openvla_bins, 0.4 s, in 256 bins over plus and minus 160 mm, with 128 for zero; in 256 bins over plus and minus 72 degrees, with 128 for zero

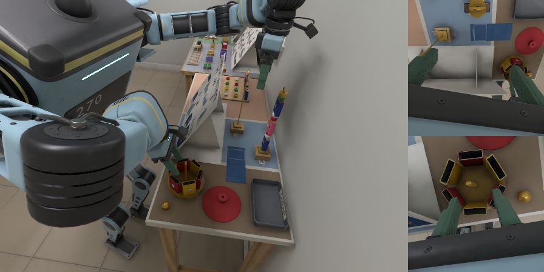R -86 89 655, 33 72 61, -11 67 -73, 50. L 180 -179 617, -5 73 68, -37 62 -70, 110. Base. Camera 614, 5 -73 -68

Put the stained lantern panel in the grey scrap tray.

106 123 130 128 132 125 115 128 128 128 128 128 128 255 128 128 128
